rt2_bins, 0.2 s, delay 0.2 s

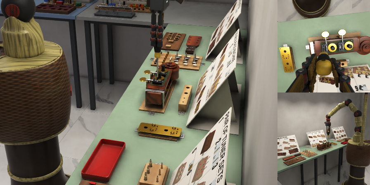R 556 -139 278, -2 1 -100, 48 88 0, 31. Camera 243 -1487 779, 15 87 -47, 98 -17 0

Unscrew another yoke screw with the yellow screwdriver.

0 128 127 132 128 127 103 213
